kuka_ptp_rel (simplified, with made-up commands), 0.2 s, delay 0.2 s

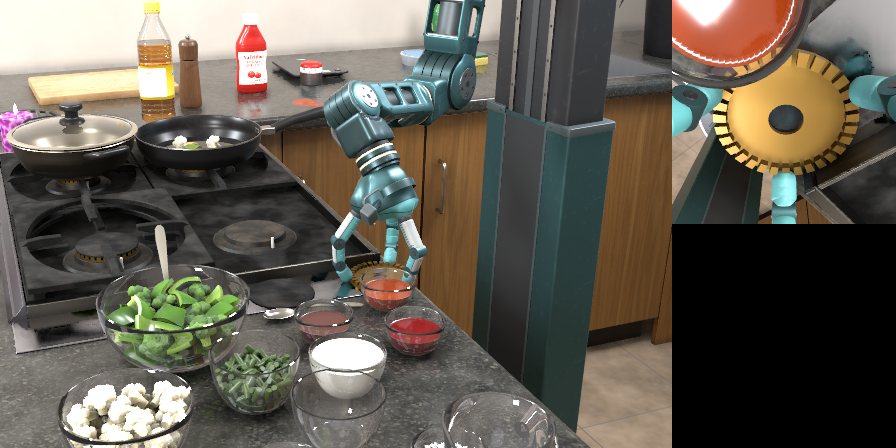R joints -25 5 94 39 -90 103, 363 207 14, 1 0 -100, 26 -97 0, 85, tips 0 -52 153, 46 27 152, -41 24 152. Torso joints 845. Base. Camera 1029 1269 582, -45 -81 -37, -88 48 1

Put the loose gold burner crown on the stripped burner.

PTP_REL {A1 -0.17, A2 -0.22, A3 0.97, A4 -0.03, A5 -0.43, A6 0.56}
GRIP(59.0)
SET_thumb({thumb_x 0.0, thumb_y -0.9, thumb_z -0.1})
SET_index({index_x 1.4, index_y 0.2, index_z 2.3})
SET_middle({middle_x -1.2, middle_y 0.7, middle_z 1.7})
